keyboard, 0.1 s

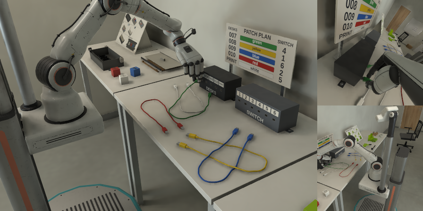R 157 599 1405, 12 99 4, 45 -2 -89, 0, tips 17 50 176, 24 79 178, 9 64 89, -14 62 79, -31 60 72. Base. Camera 663, -3 47 88, 100 7 0

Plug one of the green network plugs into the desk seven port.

-
